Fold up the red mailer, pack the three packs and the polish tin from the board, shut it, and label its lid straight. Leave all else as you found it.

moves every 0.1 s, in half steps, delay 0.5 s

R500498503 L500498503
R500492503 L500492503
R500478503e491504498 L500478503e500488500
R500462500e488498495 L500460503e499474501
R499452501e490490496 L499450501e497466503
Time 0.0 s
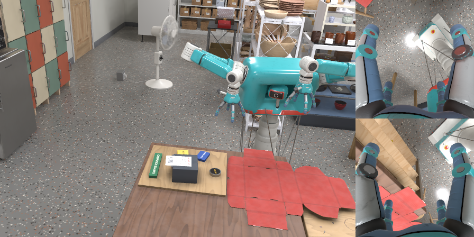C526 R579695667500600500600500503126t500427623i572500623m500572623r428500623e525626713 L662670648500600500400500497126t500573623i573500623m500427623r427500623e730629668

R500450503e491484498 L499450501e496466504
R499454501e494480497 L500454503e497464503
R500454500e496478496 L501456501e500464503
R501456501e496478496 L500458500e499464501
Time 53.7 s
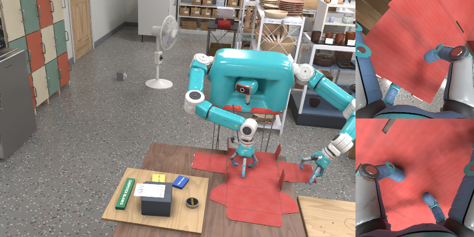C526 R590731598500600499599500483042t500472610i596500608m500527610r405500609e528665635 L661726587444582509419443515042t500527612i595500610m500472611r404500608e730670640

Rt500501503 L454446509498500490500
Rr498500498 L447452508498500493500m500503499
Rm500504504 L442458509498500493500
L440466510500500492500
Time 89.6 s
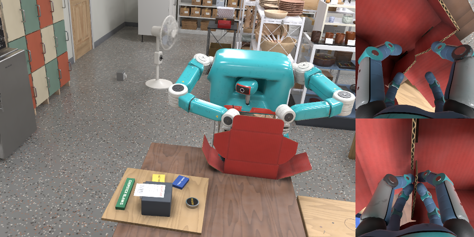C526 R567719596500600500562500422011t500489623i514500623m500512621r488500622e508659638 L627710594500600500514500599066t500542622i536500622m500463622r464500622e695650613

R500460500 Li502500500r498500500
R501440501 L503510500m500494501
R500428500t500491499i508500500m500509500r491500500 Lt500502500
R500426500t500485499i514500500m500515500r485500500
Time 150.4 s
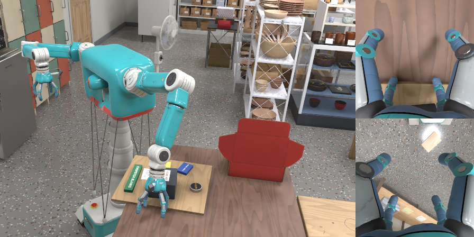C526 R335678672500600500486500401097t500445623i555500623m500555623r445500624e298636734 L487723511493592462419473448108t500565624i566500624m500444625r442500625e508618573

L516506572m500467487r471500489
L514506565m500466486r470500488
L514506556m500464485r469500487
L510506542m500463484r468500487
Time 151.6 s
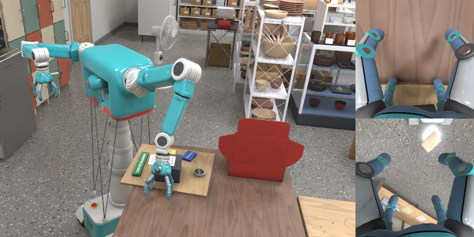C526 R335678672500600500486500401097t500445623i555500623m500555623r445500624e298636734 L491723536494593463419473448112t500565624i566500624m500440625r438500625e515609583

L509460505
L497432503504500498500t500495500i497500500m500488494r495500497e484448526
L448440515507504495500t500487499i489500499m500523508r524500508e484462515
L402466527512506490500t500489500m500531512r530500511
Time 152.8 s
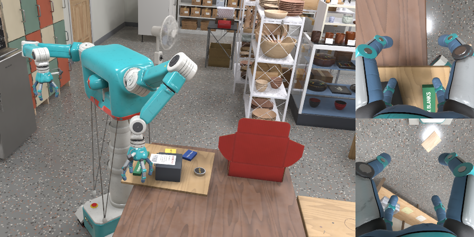C526 R336678672500600500486500401097t500445623i555500623m500555623r445500624e298636734 L465709546502598478415490449098t500555624i549500623m500444623r445500623e510605582

L397470568510526501500i495500500m500512500r512500500
L400468571507528504500t500491500i495500499m500504499r504500499e409554454
L403464573504530504500t500475500i482500494m500515495r515500495
L404462578502532504500t500486499i498500500m500504500r504500500
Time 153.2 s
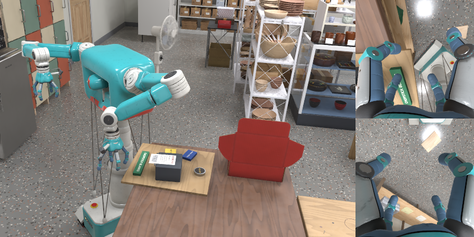C526 R336678672500600500486500401097t500445623i555500623m500555623r445500624e298636734 L440705558506600493411502455096t500568624i535500623m500459623r459500623e504618569

L409460582502534504500t500487499
L414456584502532504500t500489499
L420452587502528504500t500488500
L426450589500526503500t500488500
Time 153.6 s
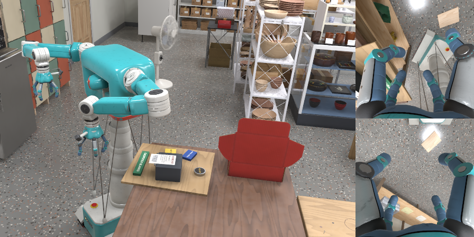C526 R336678672500600500486500401097t500445623i555500623m500555623r445500624e298636734 L417698573505600499403504475079t500562624i527500623m500470623r470500623e487633557

L430446593501522501500t500488500
L440446589501516501500t500495499i494500498m500507498r506500498
L467466557501508501500t500486495i478500490m500522490r522500490
L491488519t500497500i499500500m500501500r501500500
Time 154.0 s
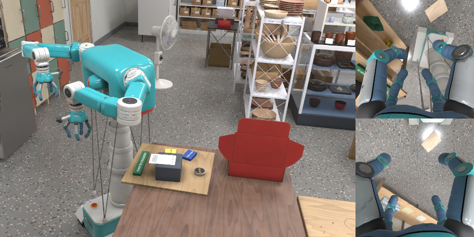C526 R336678672500600500486500401097t500445623i555500623m500555623r445500624e298636734 L397689591502600499400502499056t500542623i526500623m500473623r474500623e460641552

Lt500492498i493500498m500506498r507500498
Lt500502503i512500505m500488505r488500505
Lt500502502r490500503
B496500498
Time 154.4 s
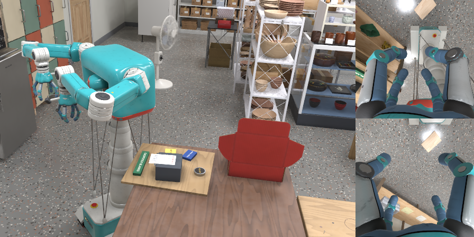C526 R335678672500600500486500401097t500445623i555500623m500555623r445500624e298636734 L383678610500600499401500514040t500531623i523500622m500477622r477500622e432639557

Lt500501500 B489500494
L504496504i502500500m500498500 B482500488
B474500482
B467500477
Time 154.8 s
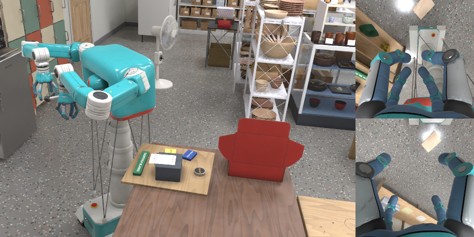C526 R335678672500600500486500401097t500445623i555500623m500555623r445500624e298636734 L382678610500600500401500514032t500525622i520500622m500480621r480500622e430638558

B460500473
B453499469
B448499464
R503496503 L503496503 B443499458
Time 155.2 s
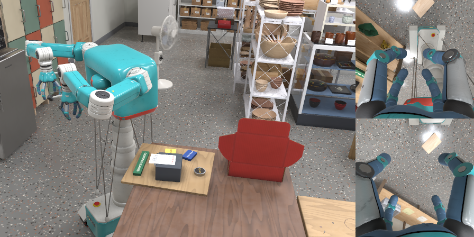C526 R340678677500600500484500401097t500445623i555500623m500555623r445500624e303636738 L386678615500600500401500516039t500526623i526500623m500474623r473500623e432639561

B439499453
R503498503 B435499447
B432499442
B430499438
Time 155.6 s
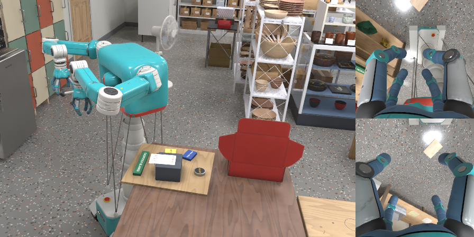C526 R355678693500600500478500402097t500445623i555500623m500555623r445500624e320636755 L397678628500600500402500522040t500526623i526500623m500473623r473500623e438638570

B429500434
B429500433
B429500434
L500498500 B430500434
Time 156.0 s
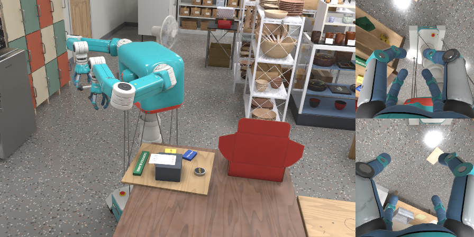C526 R379678714500600500469500405097t500445623i555500623m500555623r445500624e349636778 L414678645500600500405500531040t500526623i526500623m500473623r473500623e450638584

B432500435
B436499438
B440499441
R499498499 B445498443
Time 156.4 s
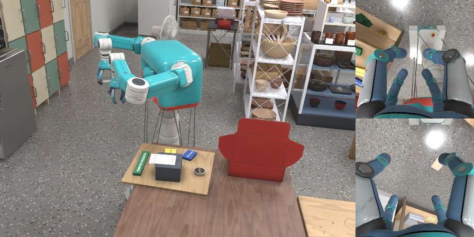C526 R407678737500600500458500409097t500445623i555500623m500555623r445500624e385636803 L434678664500600500409500542040t500526623i526500623m500473623r473500623e462639598

B450498447
B457497450
B464497454
B471497457
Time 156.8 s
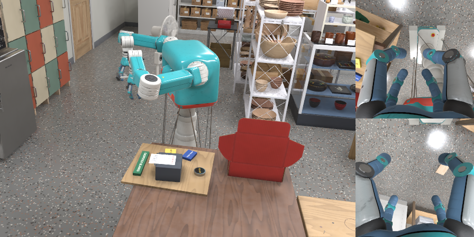C526 R436678755500600500448500415097t500445623i555500623m500555623r445500624e421636824 L454678679500600500415500552040t500526623i526500623m500473623r473500623e475638611

B478496462
B487495471
R499498499 L500498497 B493494480
B491494496
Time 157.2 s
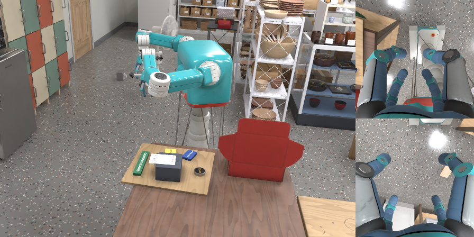C526 R457678765500600500441500419097t500445623i555500623m500555623r445500624e450636836 L469678688500600500419500559040t500526623i526500623m500473623r473500623e485638619

R500498497 B483493511
B473494521
R508494500 L508496500 B463496523
B455497533
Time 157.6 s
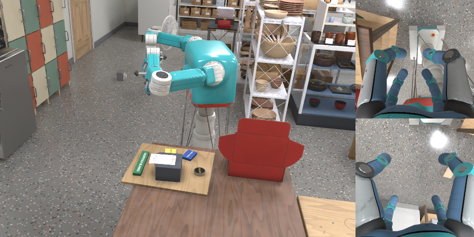C526 R466678771500600500436500423097t500445623i555500623m500555623r445500624e465636842 L474678694500600500423500564040t500526623i526500623m500473623r473500623e486638624

B448498545
L504496498 B442500554
R503496500 B438501564
B435501575
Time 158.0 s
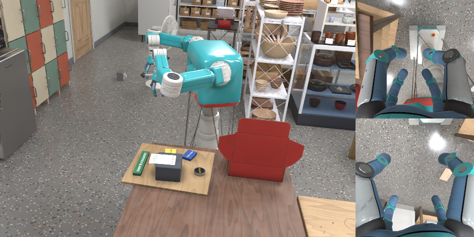C526 R472678766500600500442500419097t500445623i555500623m500555623r445500624e466636839 L485678690500600500419500558040t500526623i526500623m500473623r473500623e500638622

L501498499 B434502584
R501498499500498500500 B435503588
B436503592
B439503595
